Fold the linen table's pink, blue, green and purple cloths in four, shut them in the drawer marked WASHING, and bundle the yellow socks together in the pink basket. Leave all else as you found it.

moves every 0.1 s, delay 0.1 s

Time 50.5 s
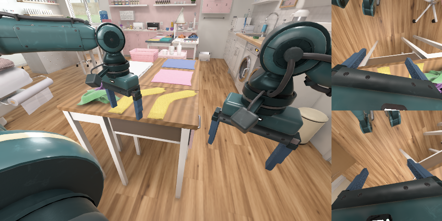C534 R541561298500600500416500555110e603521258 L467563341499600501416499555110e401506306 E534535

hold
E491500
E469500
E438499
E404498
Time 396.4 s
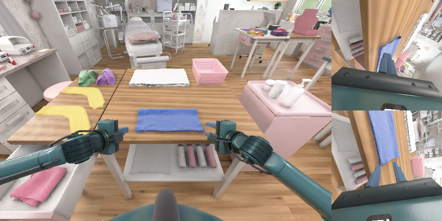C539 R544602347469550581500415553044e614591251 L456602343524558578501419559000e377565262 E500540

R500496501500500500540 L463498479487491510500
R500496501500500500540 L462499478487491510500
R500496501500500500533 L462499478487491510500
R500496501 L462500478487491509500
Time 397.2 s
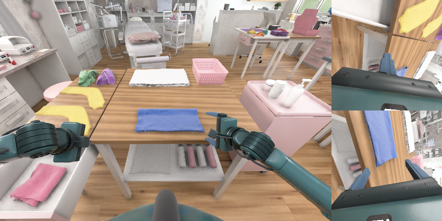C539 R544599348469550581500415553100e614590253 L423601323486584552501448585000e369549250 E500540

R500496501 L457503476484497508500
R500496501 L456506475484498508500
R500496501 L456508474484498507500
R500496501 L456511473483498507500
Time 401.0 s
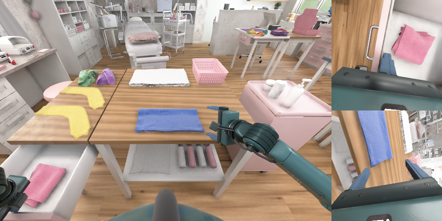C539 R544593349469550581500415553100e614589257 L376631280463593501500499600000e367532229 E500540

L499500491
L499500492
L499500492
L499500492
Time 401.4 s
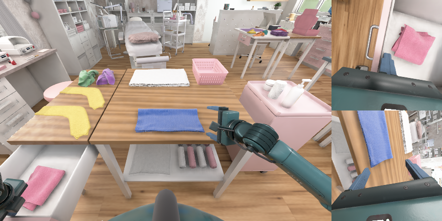C539 R544593349469550581500415553100e614589257 L376631278463593500500499600000e367531228 E500540

L499500492
L499500492
L499500492
L499500491
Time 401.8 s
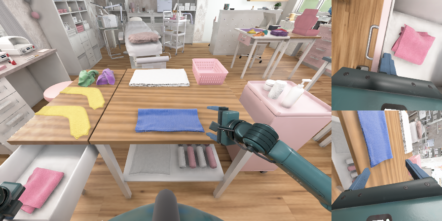C539 R544593349469550581500415553100e614589257 L376631276463593501500499600000e367530227 E500540

L499500491
L499500492
L499500493
L499500492
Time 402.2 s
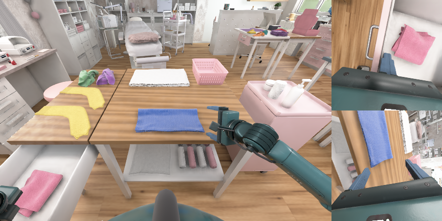C539 R544593349469550581500415553100e614589257 L376631273463593501500499600000e368528226 E500540

L499500491
L499500491
L499500492
L499500492
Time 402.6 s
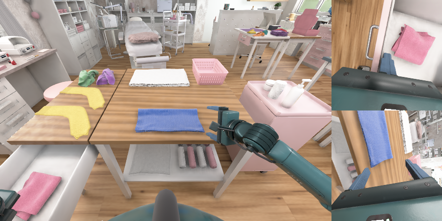C539 R544593349469550581500415553100e614589257 L376631270463593501500499600000e368527225 E500540

L499500492
L499500492
L499500492
L499500491
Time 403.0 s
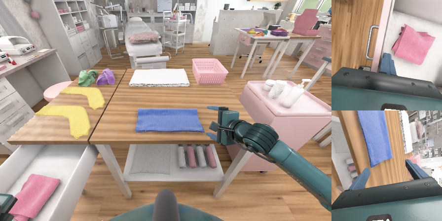C539 R544593349469550581500415553100e614589257 L376631268463593501500499600000e368525224 E500540

L499500491
L499500492
L499500492
L499500492
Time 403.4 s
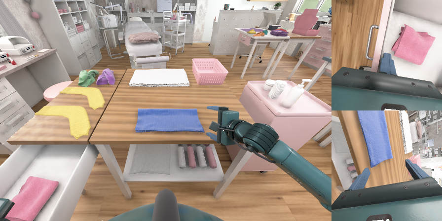C539 R544593349469550581500415553100e614589257 L376631266463593501500499600000e369524223 E500540

L499500491499499501500
L499500492
L499500492
L499500492
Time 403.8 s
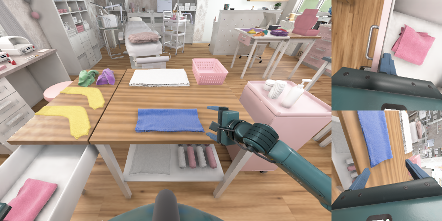C539 R544593349469550581500415553100e614589257 L376631263463593500499499600000e369523223 E500540

L499500491
L499500491
L499500492
L499500492
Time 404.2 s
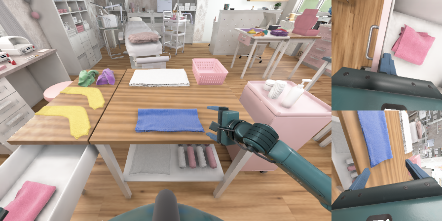C539 R544593349469550581500415553100e614589257 L377631261463593500499499600000e370521222 E500540

L499499491
L499499491
L499499492
L499499492
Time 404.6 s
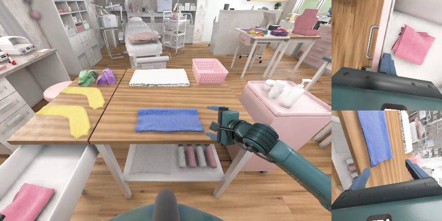C539 R544593349469550581500415553100e614589257 L377631258463593500500499600000e370520221 E500540

L499499492
L499499491
L498500492
L498500492
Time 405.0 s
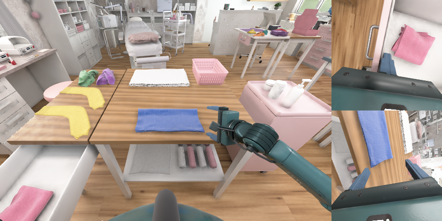C539 R544593349469550581500415553100e614589257 L377631255463593500500499600000e371519220 E500540

L498500494
hold
hold
L496500506
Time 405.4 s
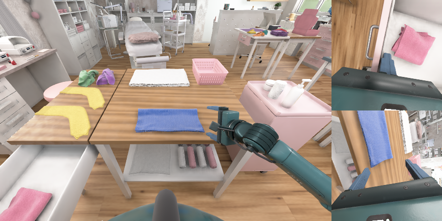C539 R544593349469550581500415553100e614589257 L377631254463593500499499600000e371518220 E500540

L493500516
L493501528499500499500
L491502535499500497500
L490505538500500496500
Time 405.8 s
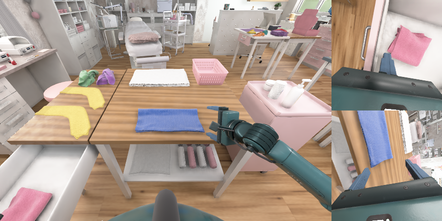C539 R544593349469550581500415553100e614589257 L374632263464593499499501600000e369522223 E500540

L490508537501500495500
L490511536501500495500
L490513535500500494500
L491519531500500493500
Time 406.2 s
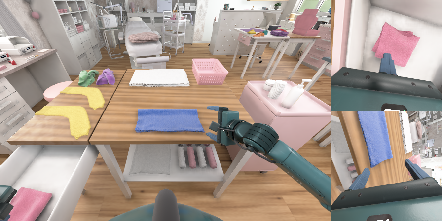C539 R544593349469550581500415553100e614589257 L369635278471596499499501600000e367531230 E500540

L493524526501500493500
L496523515501500496500
L498518504
L500510500500500500500
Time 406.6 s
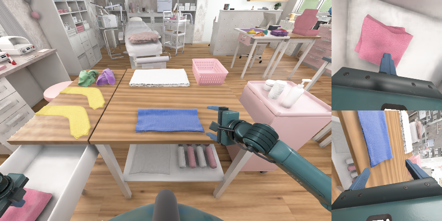C539 R544593349469550581500415553100e614589257 L367645287478598499499501600000e367539235 E500540

hold
L500500500
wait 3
L500501500
L500502500
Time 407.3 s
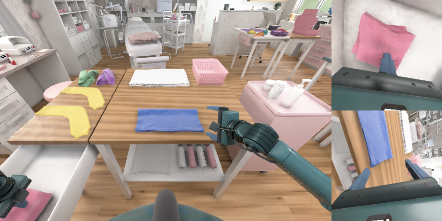C539 R544593349469550581500415553100e614589257 L367646287478598499499501600000e367539236 E500540

L500503500
L500504500
L501505500
L501505501
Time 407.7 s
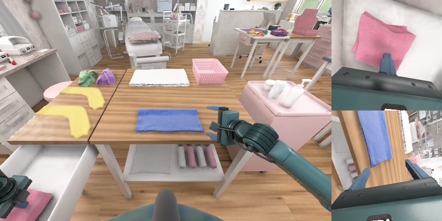C539 R544593349469550581500415553100e614589257 L367648287478598499499501600000e367540236 E500540

L500505501
L500505500501500499500
L500505500
L500504500
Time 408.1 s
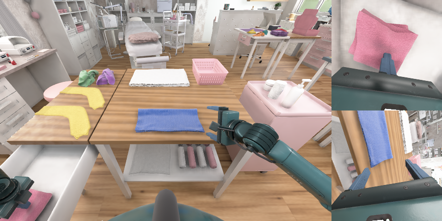C539 R544593349469550581500415553100e614589257 L367650287479598500499500600000e367542237 E500540

L501505501
L501505501
L501505500
L500505500
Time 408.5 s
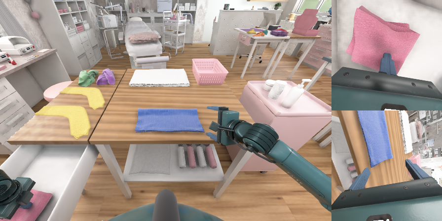C539 R544593349469550581500415553100e614589257 L367652287479598500499500600000e367543238 E500540

L500505500
L500504500
hold
L500500500
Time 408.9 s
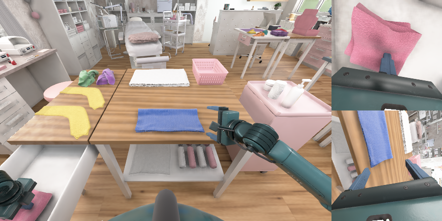C539 R544593350469550581500415553100e614589257 L367654287479598500499500600000e367544238 E500540

hold
hold
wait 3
L501501498
L501501494
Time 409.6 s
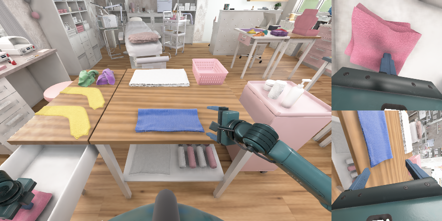C539 R544593349469550581500415553100e614589257 L367653287479598500499500600000e367544238 E500540

L500501490
L499500487
L499500486
L500501487
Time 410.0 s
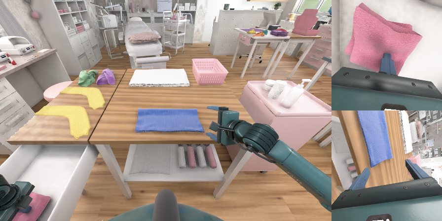C539 R544593349469550581500415553100e614589257 L367653283479598500499500600000e367541236 E500540

L500501490
L500501493
L500501496
hold
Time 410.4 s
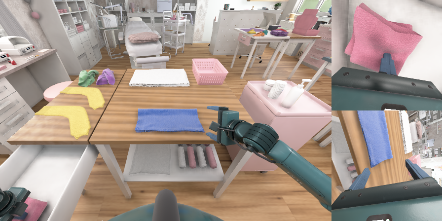C539 R544593349469550581500415553100e614589257 L367653279479598500499500600000e367540235 E500540

hold
hold
L499489500499501500540
L499477500
L499464500500500501500
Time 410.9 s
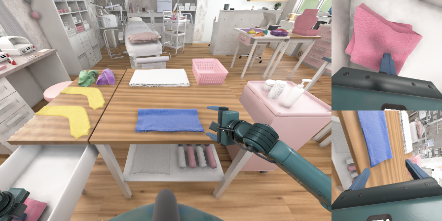C539 R544593349469550581500415553100e614589257 L367650279479598499500501600005e367536233 E500540

L501457502500500502500
L505454505500500505500
L509455509500500507500
L513457513500500508500
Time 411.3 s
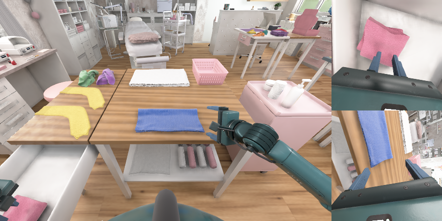C539 R544593350469550581500415553100e614589257 L368632280474597500500500600040e368527227 E500540

L518459516500501507500
L522463520502500505500
L525468524505500503500
L530475528509500500500
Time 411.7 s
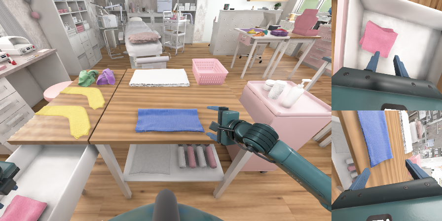C539 R544593349469550581500415553100e614589257 L376615288466594502500498600040e368527228 E500540

L534480530512500496500
L536485530513501494500
L538487530514502493500
L540489530514503493500
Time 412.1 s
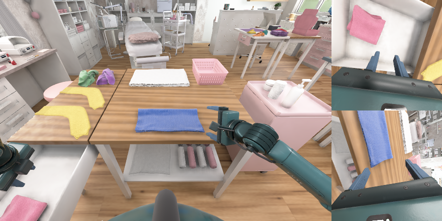C539 R544593349469550581500415553100e614589257 L391607301471594519500481598040e367532232 E500540

L541490529514503493500
L541492528514503493500
L541493527514502493500
L543495527514502492500
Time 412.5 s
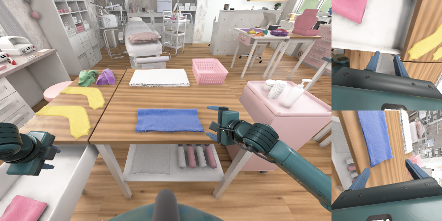C539 R544593349469550581500415553100e614589257 L408603313481590539501461592040e367541240 E500540

L542496525514503493500
L534498519511503495500e505518521
L524499513507502496500e505512516
L512499507
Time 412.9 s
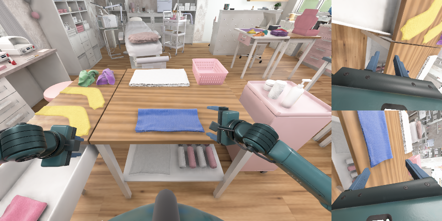C539 R544593349469550581500415553100e614589257 L424601323490583555500445583040e369550249 E500540

L504500502501500499500
L500500500
hold
hold
hold
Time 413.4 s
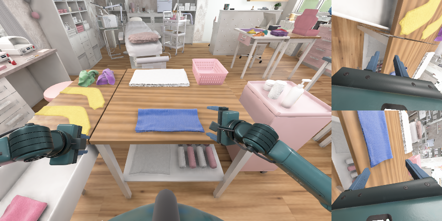C539 R544593349469550581500415553100e614589257 L426601324492582557500443582040e369550250 E500540

L500501499
hold
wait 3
R498500500500499501500
R495501500499498502500
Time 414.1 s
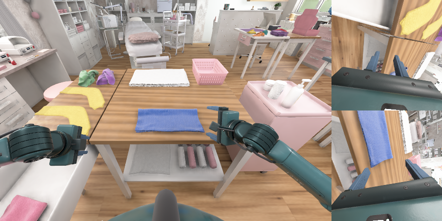C539 R543593349468550580500415553100e614589257 L426602324492582557500443582040e369550250 E500540

R491502500498497503500
R486502500498496505500
R483502500498495506500
R479501499497493508500
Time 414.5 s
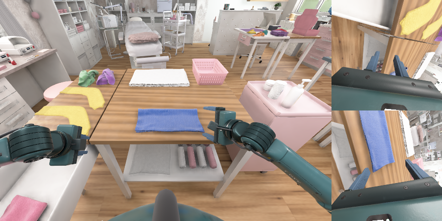C539 R538594349460550577503417555100e613590258 L426602324492582557500443582040e369550250 E500540

R476500499497492510500
R473499499496492511500e491506507
R470497499496491513500e489507508
R467493498497490515500
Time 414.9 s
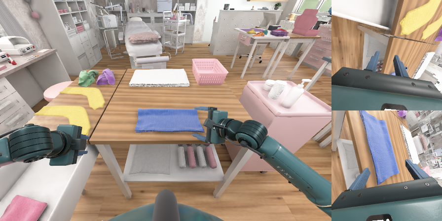C539 R527593349443546568509421561100e609592261 L426602324492582557500443582040e369550250 E500540

R466490498497490516500
R465486499496490518500
R465482500496491520500
R465478500496491522500
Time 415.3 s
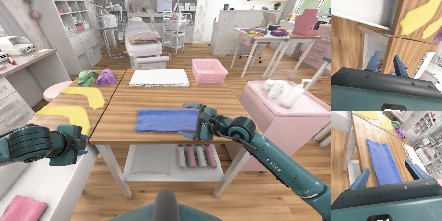C539 R512587348424532556519428567100e604594266 L426602324492582557500443582040e369550250 E500540

R467474502496492523500
R469470505496494524500e484503515
R472468507495495525500e485501516
R476467510494497526500e483501516
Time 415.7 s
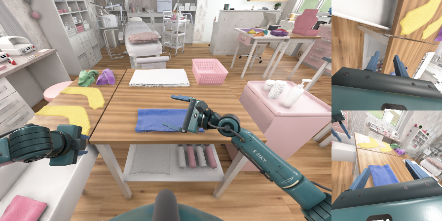C539 R499575350412506546535443574100e597595272 L426602324492582557500443582040e369550250 E500540

R480466515493499526500e481501516
R483467519492501526500e480500517
R486470523490502525500e479499517
R489475527488504524500e478499517
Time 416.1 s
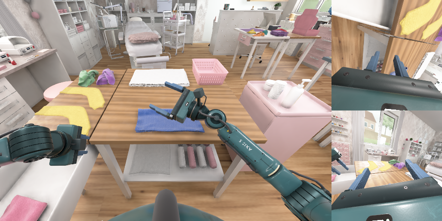C539 R491561357415479548552470580100e588595280 L426602324492582557500443582040e369550250 E500540

R490479530486505523500e477497517
R491486533484506521500e477496517
R490493534482507519500
R489501534480508516500e477493516
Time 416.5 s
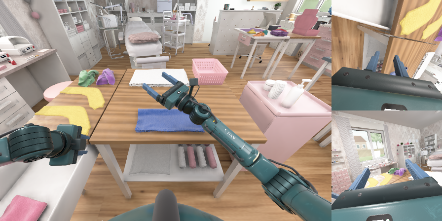C539 R487554371428467561562507578100e578594287 L426602324492582556500443582040e369550250 E500540

R487508532478507513500e478491516
R484516530476507510500e477490515
R480523526475506508500e476490514
R477527521474504505500e476488514
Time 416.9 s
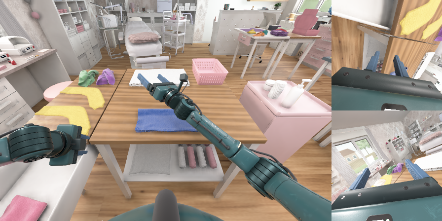C539 R479561384438481576565542563100e567590293 L426602324492582557500443582040e369550250 E500540

R475531515473503502500e478488513
R471534507473501500500e478487512
R469536500473499499500e478487511
R470536495474498496500e479485510
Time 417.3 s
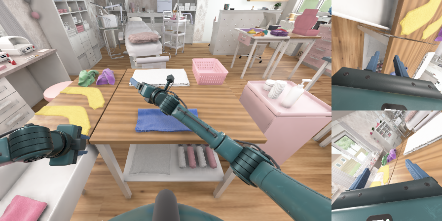C539 R467575388440511579566563541100e557585298 L426602324492582557500443582040e369550250 E500540

R479540494474499491500e481483511
R498546498474501483500e487479512
R520549503475503477500
R535544503477503474500
